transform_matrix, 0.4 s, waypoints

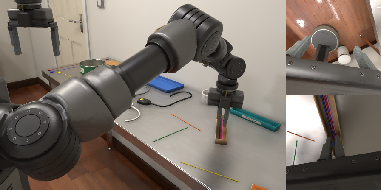R 553 -646 44, 0 0 -100, -19 -98 0, 9. L 454 -59 308, 0 0 -100, 0 -100 0, 110. Camera -246 -455 484, 91 10 -40, 11 -99 0
right matrix: 0.982 -0.190 -0.003 0.553 -0.190 -0.982 0.001 -0.646 -0.004 -0.001 -1.000 0.044; gripper: 0.009
left matrix: 1.000 -0.001 -0.001 0.454 -0.001 -1.000 0.000 -0.059 -0.001 0.000 -1.000 0.308; gripper: 0.110

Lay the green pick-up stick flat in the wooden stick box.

right matrix: 0.796 -0.605 -0.004 0.521 -0.605 -0.796 0.007 -0.512 -0.007 -0.003 -1.000 0.065
left matrix: 1.000 0.000 0.000 0.454 0.000 -1.000 0.000 -0.059 0.000 0.000 -1.000 0.308
